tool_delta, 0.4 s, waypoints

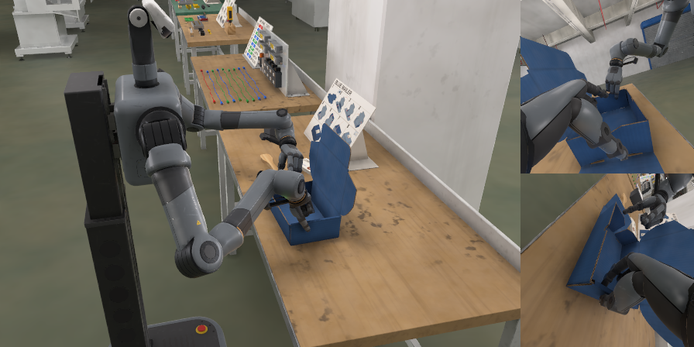R 135 843 1252, 36 93 -10, 3 10 100, 4, tips 15 33 123, 25 61 123, 6 45 64, -14 43 57. L 84 801 1493, -15 78 -60, -41 51 76, 70, tips 18 12 122, 29 -106 124, 6 -44 76, -13 -40 70. Base. Camera 907, 0 46 89, 100 1 0

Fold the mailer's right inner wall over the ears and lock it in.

R503500505500501500496t505514496i499492498m500500501r500500500 L498485506497494496485t498486502i499508502m500500500r500500497 B500500500
